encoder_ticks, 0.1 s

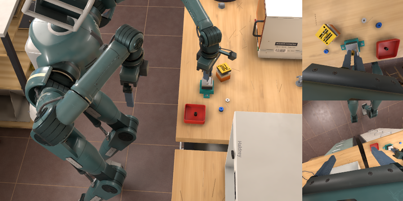R joints 148 49 -105 108 -45 106 -119, 320 -206 372, 0 0 -100, 0 100 0, 110. L joints 104 27 -113 86 -76 75 36, 512 126 83, 0 0 -100, -32 -95 0, 11. Torso joints 374. Base. Camera 586 -1044 1448, -15 59 -79, 98 20 -4
3737,2601,849,3279,1542,3253,695,110,3236,2353,764,3025,1189,2902,2456,11,374,0,0,2048

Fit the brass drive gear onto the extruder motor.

3737,2601,849,3280,1541,3253,695,110,3237,2351,756,3025,1191,2895,2455,0,375,0,0,2048
